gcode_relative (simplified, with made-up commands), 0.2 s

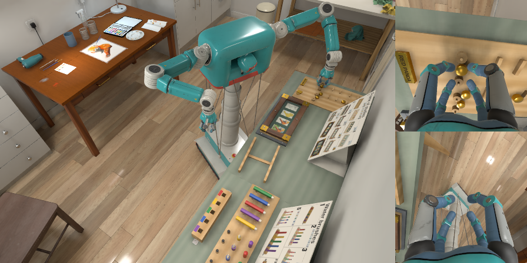R 362 -393 161, 0 -1 -100, -99 -12 0, 36, tips 0 -24 123, 25 0 123, 0 25 123, -25 0 123. L 310 518 41, -1 0 -100, 20 98 0, 36, tips 0 25 123, 24 0 123, 0 -25 123, -24 0 123. Base. Camera 1181 -839 1246, -58 27 -77, 47 88 -4

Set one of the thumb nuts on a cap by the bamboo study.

T1 G91 G1 X0.0 Y0.0 Z0.0 A0.0 B0.0 C0.0 S36.0
T2 G91 G1 X-0.5 Y0.5 Z-10.8 A0.0 B0.0 C0.0 S36.0
